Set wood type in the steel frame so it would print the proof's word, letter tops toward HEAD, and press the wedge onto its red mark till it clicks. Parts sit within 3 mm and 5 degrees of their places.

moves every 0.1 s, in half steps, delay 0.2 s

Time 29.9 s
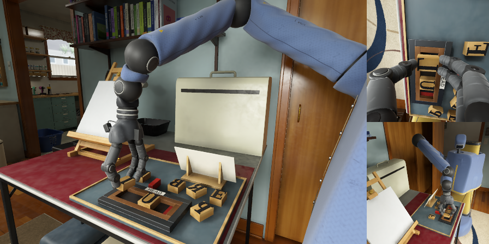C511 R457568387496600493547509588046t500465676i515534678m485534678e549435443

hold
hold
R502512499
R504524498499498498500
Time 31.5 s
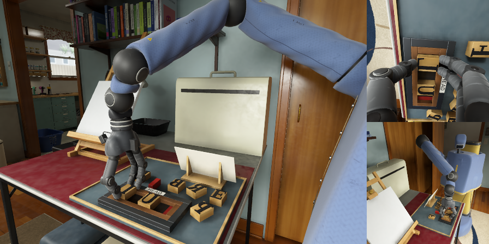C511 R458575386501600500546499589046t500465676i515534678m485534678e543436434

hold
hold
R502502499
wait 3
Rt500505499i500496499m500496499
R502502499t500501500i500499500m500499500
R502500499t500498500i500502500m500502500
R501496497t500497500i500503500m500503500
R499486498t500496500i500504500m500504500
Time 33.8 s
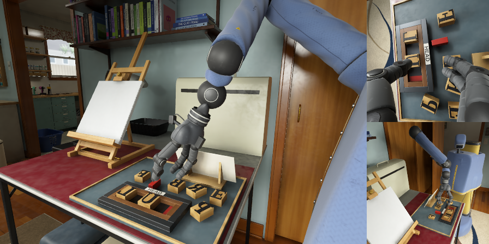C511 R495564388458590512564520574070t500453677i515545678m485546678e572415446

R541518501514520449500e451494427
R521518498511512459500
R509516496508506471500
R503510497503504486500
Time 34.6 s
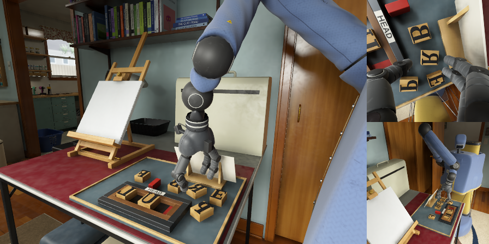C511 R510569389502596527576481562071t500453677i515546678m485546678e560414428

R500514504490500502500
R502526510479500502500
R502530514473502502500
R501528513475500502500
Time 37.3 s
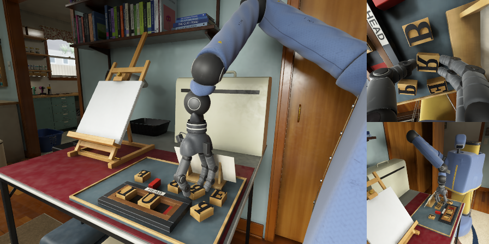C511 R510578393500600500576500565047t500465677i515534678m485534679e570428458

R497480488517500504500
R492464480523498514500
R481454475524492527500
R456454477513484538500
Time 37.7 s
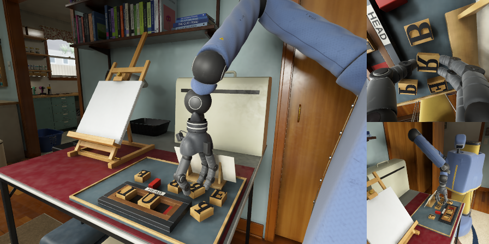C511 R509575392497600508576497565046t500465677i515534678m485534678e567420447

R430462477500478543500e529484508
R406476480490472534500e523514540
R393488481486468519500e510540561
R387498483484470498500e486552551
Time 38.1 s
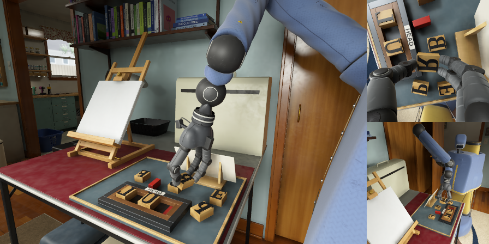C511 R497565387469594513566512574046t500465677i515534678m485534678e570416446

R392504483485472480500e463550521
R412512484489476468500e445540488
R437516489493482462500
R463516493496490469500
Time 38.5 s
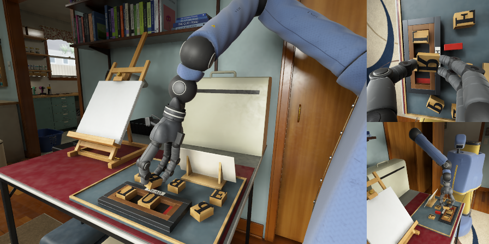C511 R474565383474597496550517585046t500465677i515534678m485534678e562426449

R483516496499496481500
R495510498501498491500
hold
hold
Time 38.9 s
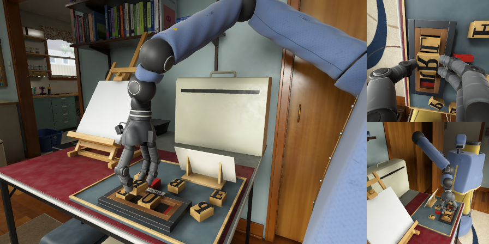C511 R467568382495600492547509588046t500465677i515534678m485534678e553430443

hold
R502512499
R503524497500502500500
R503524497
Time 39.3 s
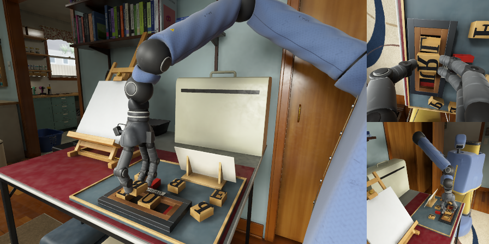C511 R467568382496600492546509588046t500465677i515534678m485534678e553430443

R502516499
R503510501
R503508501502500499500
R499506498507500495500
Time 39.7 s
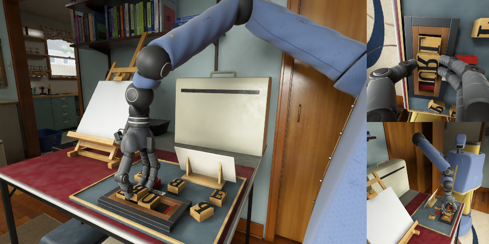C511 R468573382496600492547509588046t500465677i515534678m485534678e551433443

R498506494512500493500
R497508493512500493500
R498508494509500496500
hold
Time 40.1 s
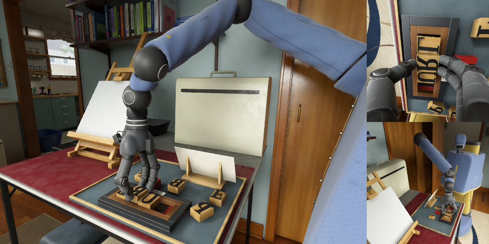C511 R468574381499600498547502588046t500465677i515533678m485534678e547432436

hold
hold
hold
R501502497t500506499i500496499m500496499
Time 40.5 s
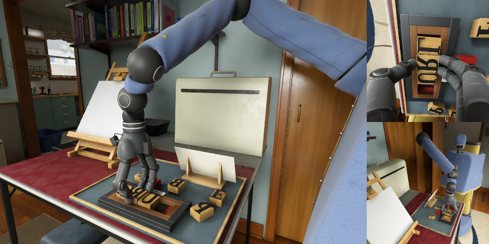C511 R467575381500600501547499588046t500465677i515533678m485534678e546431434

Rt500501500i500499500m500499500
Rt500498500i500502500m500502500
R500496500t500497500i500503500m500503500
R502484499t500496500i500504500m500504500
R504472498501500502500i500504500m500504500
R517468495501504519500
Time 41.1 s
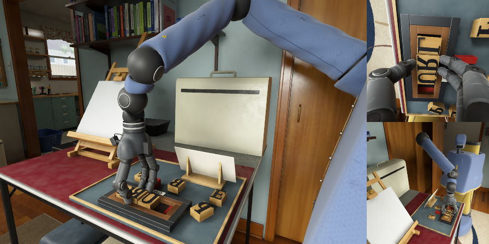C511 R467574381500600501547499588051t500462677i515536678m485536679e547430434

R537468489501508539500e571462553
R570474482497516551500e587460566
R597482474494522550500
R612490468490526534500
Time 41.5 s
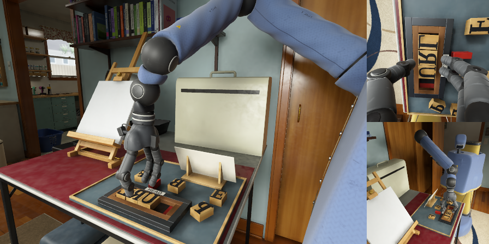C511 R472567380481598502551508586056t500460677i515539678m485539679e560423443

R616500466490528513500e540476514
R609508466490528487500e520476492
R599516468491526467500e506484489
R576520474493522455500e491500489
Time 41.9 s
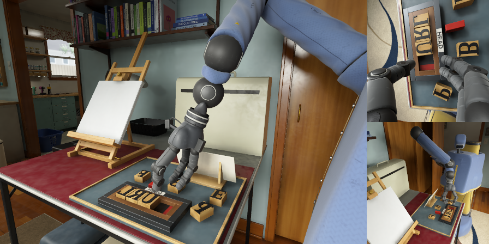C511 R497565374462592502563525573057t500460677i515539678m485539679e568418446

R549524482496516452500e477514490
R524524490497508460500e470520490
R509522494499504472500
R502514495500502485500
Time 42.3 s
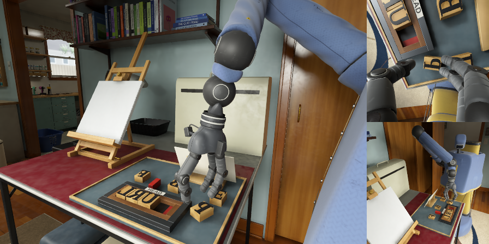C511 R512569369490600501578507562057t500460677i515539678m485539679e564420444

hold
hold
hold
hold
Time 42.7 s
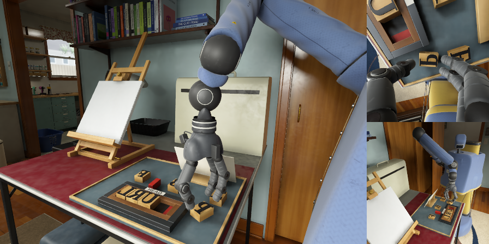C511 R513571369500600501579500561057t500460677i515539678m485539679e561421442

hold
hold
R499502498
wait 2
R499514498
R500524500
R500528500
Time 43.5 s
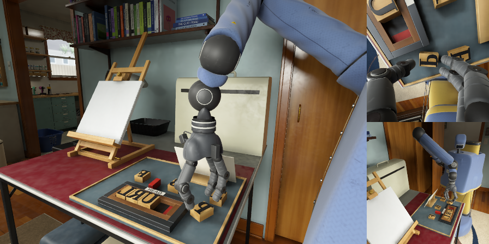C511 R513572369500600501579500561057t500460677i515539678m485539679e560422443

R499526498
R501520497
R499512498
hold
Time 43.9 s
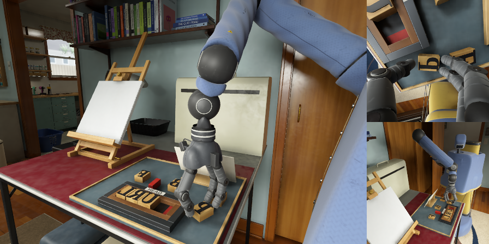C511 R513578369500600501579500561057t500460677i515539678m485539679e557426443

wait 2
R502502499t500506500i500495500m500494500
R502504499500498500500
Ri500495500
Rt500502500i500495500m500494500
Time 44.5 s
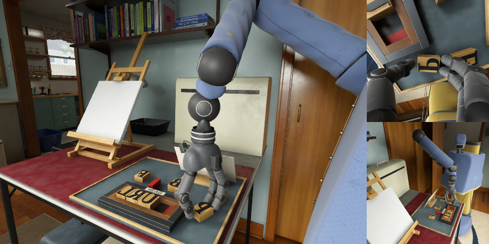C511 R513578369500600501579500561052t500462677i515537678m485537679e557426443

Rt500503499i500498499m500497499
R499498498t500507498i500496499m500495498
R499486498t500511497i500494498m500493498
R499470498499500503500t500511497i500493498m500492498
R488450498500494511500e545460505
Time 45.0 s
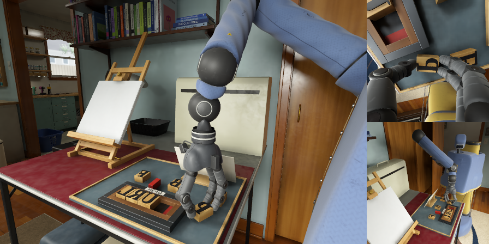C511 R513578369500600501579500562047t500465677i515535678m485534678e558425443

R470440501499484520500i500493499e555454503
R435452505498468522500
R405476510499456518500
R399498511498456505500
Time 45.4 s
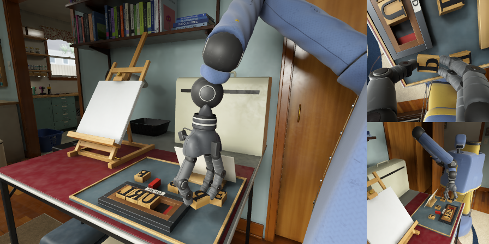C511 R508566369490599499573508568046t500466676i515535678m485534678e566418444

R415512509496462491500
R445520503497476486500
R472522501499488487500e472514483
R492516497e487504488
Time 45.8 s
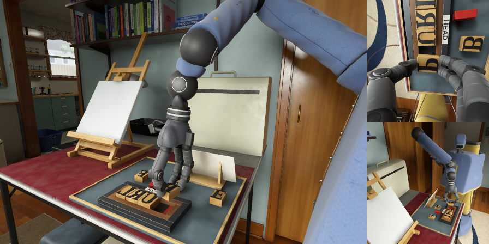C511 R488566372491599493549510587046t500466676i515535678m485534678e560424444

hold
R502502499
R500500500
hold
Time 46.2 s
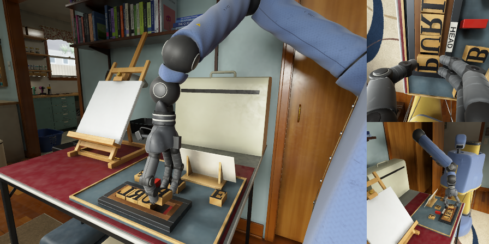C511 R486569372495600493547508588046t500466676i515535678m485534678e558425443

hold
R501514497500498500500
R501524497499496498500
R499524498
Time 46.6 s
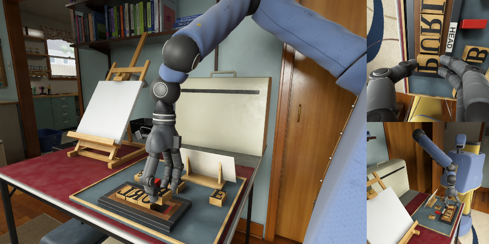C511 R486569372495600493546508588046t500466676i515535678m485534678e557425443

R499516498
R500510500
R503506501
R500506500507500497500
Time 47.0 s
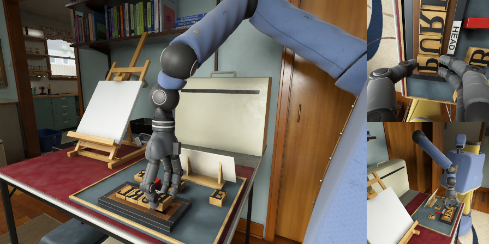C511 R486573372496600492545508589046t500466676i515535678m485534678e555428443

R498508496513500495500
R495508493513500495500
R492506497509500496500
R490504502
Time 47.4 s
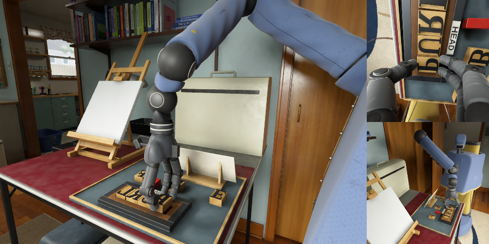C511 R486574372499600499545501589046t500466676i515534678m485534678e552426436

R489502505502500499500
R493502503
R496502500
hold
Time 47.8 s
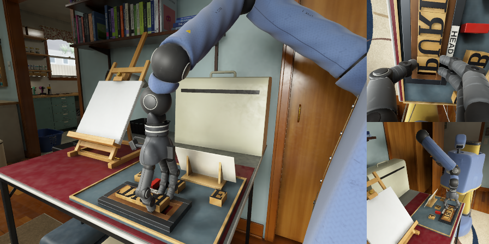C511 R484575373500600501545499589046t500466676i515535678m485534678e550427434

hold
R500502500t500507499i500494499m500494499
Rt500502500i500498500m500498500
Rt500499500i500501500m500501500
R499496498t500498500i500502500m500502500
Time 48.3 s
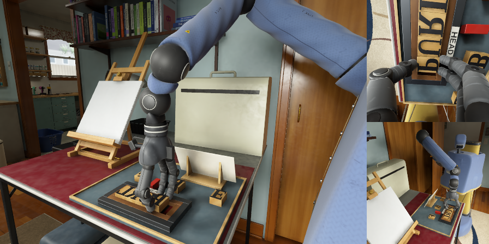C511 R484575373500600501545499589047t500465677i515535678m485534678e550427434

R499482498t500497500i500504500m500504500
R501470502499500503500i500503500m500503500
R500462526500504517500i500501500e550466527
R497460555502510532500t500499500e572462551
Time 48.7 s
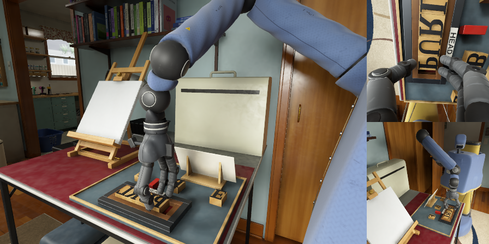C511 R483571373500600501545499589053t500462677i515538678m485537678e552425434

R489474589500516526500t500499500e572484572
R482494611495518509500e556508574
R479512603495518487500t500499500
R481524581495514472500
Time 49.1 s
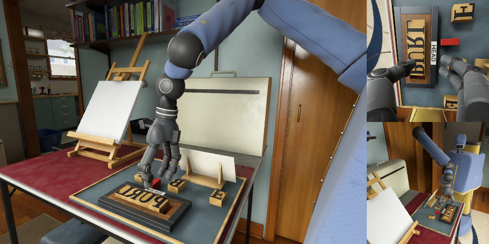C511 R480565391484599501554508584054t500461677i515538678m485538678e566421448

R486530546497508471500
R492528518499504481500
R500516504501502491500
R502506499
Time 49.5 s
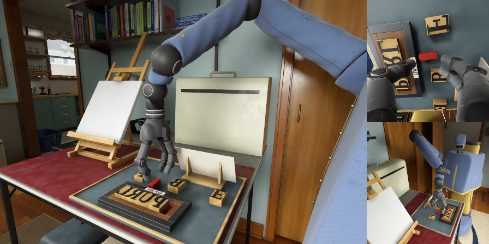C511 R478571403502600498561500579055t500461677i515538678m485538678e561428450

hold
hold
R500508500
R501514502
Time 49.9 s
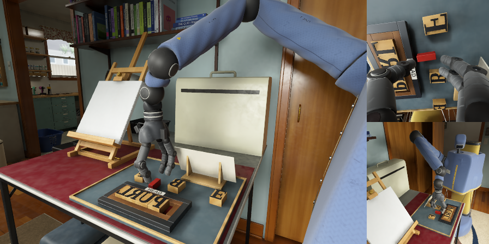C511 R478571403503600498561499579055t500461677i515538678m485538678e560428449

R501518502
R502516499
R501510497
R499506498
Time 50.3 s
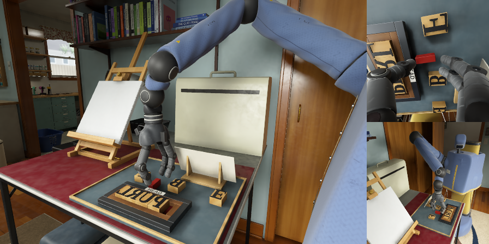C511 R478575404503600498561499579055t500461677i515538678m485538678e559430450

R501504502
R505504507
R509506516502502499500
R511506521
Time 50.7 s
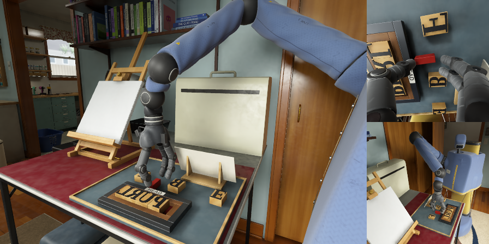C511 R479575405503600498561500579055t500460677i515538678m485538678e559430451

R507502512
R503502503
hold
Rt500501500
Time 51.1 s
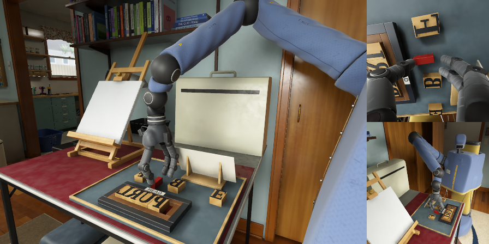C511 R480575408503600498562499579056t500460677i515538678m485538678e561430452

R499504498
R496508491
R493512483
R494514485t500501500
R496510491
R500506496t500499500
